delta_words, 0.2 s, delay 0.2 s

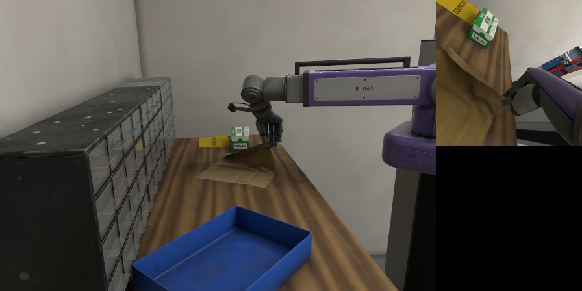R 159 324 1124, 11 99 -5, 44 0 90, 0, tips 15 40 123, 22 51 120, 5 50 124, -12 48 120, -28 50 106. Camera 423, -1 28 96, 100 3 0

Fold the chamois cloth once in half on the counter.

R left 16 down 13 near 59 tipaway 1 ccw 2 tipright 5 open 1t503520491i499490496m500494497r500500500l500500500
